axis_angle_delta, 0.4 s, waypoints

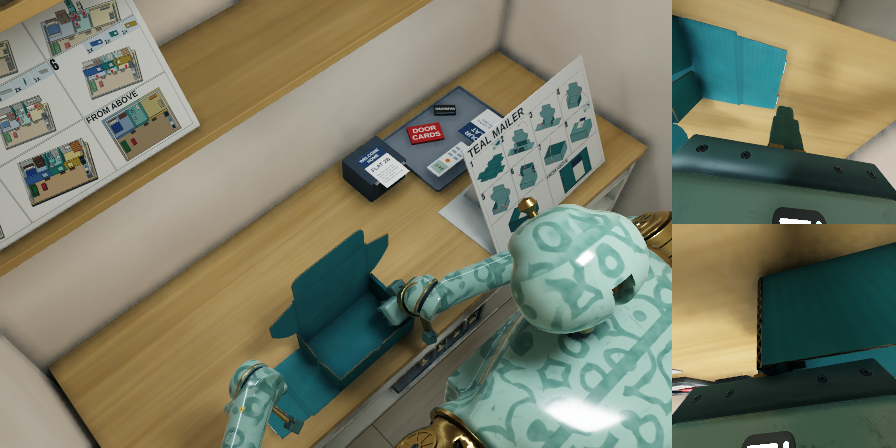R 415 -63 24, 53 -1 -85, 1 100 -1, 9. L 405 311 94, 23 1 -97, 1 100 1, 0. Base. Camera -65 446 1365, 44 -35 -83, -67 -74 -5

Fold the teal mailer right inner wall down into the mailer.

right position: 0.0 -0.1 -0.7; rotation: -0.79 -0.61 0.10 1.8; gripper: 0.0
left position: 0.1 0.6 -7.5; rotation: 0.01 1.00 0.02 12.8
base: 0.0 0.0 0.0
